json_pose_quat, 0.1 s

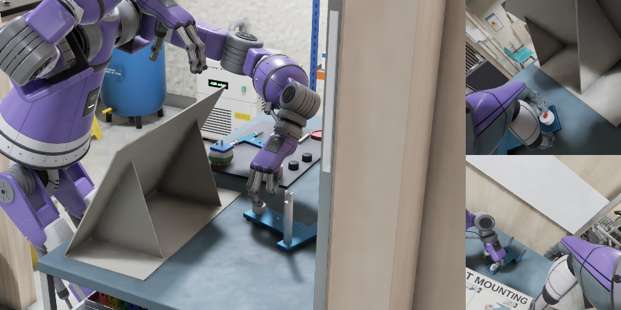R 389 -222 378, 0 0 -100, 98 -21 0, 96, tips 15 -12 123, 21 106 124, 4 106 125, -13 107 122. L 532 -95 50, -1 1 -100, 28 96 1, 39, tips 15 -20 124, 24 -73 126, 6 -76 126, -10 -41 66. Base. Camera 1013 -1513 798, -33 85 -40, 93 36 0
{"right": {"position": [0.389, -0.222, 0.378], "rotation": [0.001, -0.777, -0.629, -0.002], "gripper": 0.096, "thumb": [0.015, -0.012, 0.123], "index": [0.021, 0.106, 0.124], "middle": [0.004, 0.106, 0.125], "ring": [-0.013, 0.107, 0.122]}, "left": {"position": [0.532, -0.095, 0.050], "rotation": [0.008, -0.144, -0.990, -0.006], "gripper": 0.039, "thumb": [0.015, -0.020, 0.124], "index": [0.024, -0.073, 0.126], "middle": [0.006, -0.076, 0.126], "ring": [-0.010, -0.041, 0.066]}, "base": [0.000, 0.000, 0.000]}

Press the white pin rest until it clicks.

{"right": {"position": [0.390, -0.222, 0.378]}, "left": {"position": [0.534, -0.089, 0.043], "rotation": [-0.002, -0.144, -0.990, -0.002], "middle": [0.006, -0.073, 0.125]}}
